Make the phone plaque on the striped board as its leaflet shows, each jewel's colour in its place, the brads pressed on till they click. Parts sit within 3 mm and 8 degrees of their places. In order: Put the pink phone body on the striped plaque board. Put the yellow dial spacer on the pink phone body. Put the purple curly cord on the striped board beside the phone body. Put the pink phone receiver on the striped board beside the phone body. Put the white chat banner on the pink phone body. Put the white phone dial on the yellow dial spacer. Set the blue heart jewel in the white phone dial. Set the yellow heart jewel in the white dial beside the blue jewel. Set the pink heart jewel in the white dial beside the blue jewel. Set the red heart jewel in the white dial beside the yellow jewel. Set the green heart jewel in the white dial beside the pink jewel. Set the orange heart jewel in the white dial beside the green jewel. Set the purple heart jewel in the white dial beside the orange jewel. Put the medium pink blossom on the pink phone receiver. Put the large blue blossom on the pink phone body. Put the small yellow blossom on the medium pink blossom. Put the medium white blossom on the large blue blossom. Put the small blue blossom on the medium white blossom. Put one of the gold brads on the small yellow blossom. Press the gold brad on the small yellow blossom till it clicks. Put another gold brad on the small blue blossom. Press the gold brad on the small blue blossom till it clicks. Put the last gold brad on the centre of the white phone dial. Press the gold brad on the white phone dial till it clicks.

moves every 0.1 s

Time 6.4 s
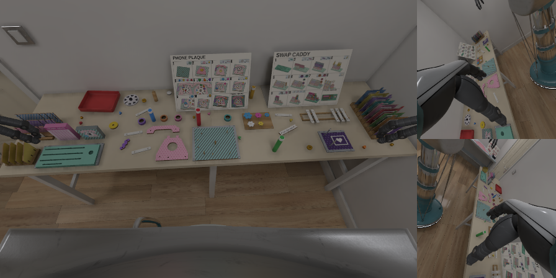C557 R623598309500600500406500534096t515488623i521606624m504606625e628572241 L377598307500600500406500465096t515512623i521394624m504394625e372568236 E500557

R500480500e500479501 L500479500e501481501
R500480500e499480501 L500480500e501481500
R500480500e499480501 L501480500e501481500
R500479500e500479501 L500479500e501481501
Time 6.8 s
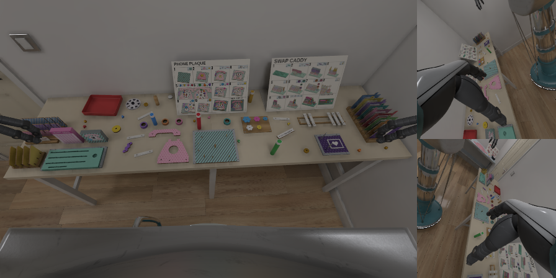C557 R623598310500600500406500534096t515488623i521606624m504606625e627572241 L378598307500600500406500465096t515512623i521394624m504394625e372569237 E500557

R500481500e500480501 L500481500e501482501
R500484501e499482501 L500485500e502484500
R500489501e498486501 L500489500e502488500
R500494500 L500493500e502494501
